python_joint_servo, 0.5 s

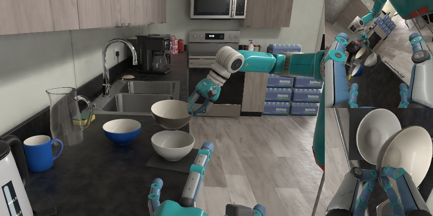R joints -3 82 6 129 -114 74 -95, 398 -447 156, 51 -2 -86, 58 -73 36, 3, tips 0 -6 118, 9 0 122, 0 10 123, -13 0 124. L joints 33 25 -11 92 -61 90 -152, 401 103 221, -35 -93 -7, -94 35 1, 126, tips 0 73 123, 73 0 123, 0 -73 123, -73 0 123. Torso joints 540. Camera 433 417 456, 8 -95 -31, -100 -8 0
right.servo_j([-0.051, 1.426, 0.110, 2.247, -1.990, 1.284, -1.652])
right.gripper.move(0.003)
right.move_thumb(0.000, -0.006, 0.118)
right.move_index(0.009, 0.000, 0.122)
right.move_middle(0.000, 0.010, 0.123)
right.move_ring(-0.013, 0.000, 0.124)
left.servo_j([0.572, 0.442, -0.192, 1.611, -1.058, 1.569, -2.656])
left.gripper.move(0.126)
left.move_thumb(0.000, 0.073, 0.123)
left.move_index(0.073, 0.000, 0.123)
left.move_middle(0.000, -0.073, 0.123)
left.move_ring(-0.073, 0.000, 0.123)
torso.move(0.540)

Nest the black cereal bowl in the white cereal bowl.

right.servo_j([-0.006, 1.411, 0.040, 2.320, -2.012, 1.271, -1.656])
right.gripper.move(0.000)
right.move_thumb(0.000, 0.006, 0.111)
right.move_index(-0.020, 0.001, 0.099)
right.move_middle(0.000, -0.021, 0.097)
right.move_ring(0.021, 0.000, 0.097)
left.servo_j([0.571, 0.443, -0.192, 1.612, -1.057, 1.569, -2.656])
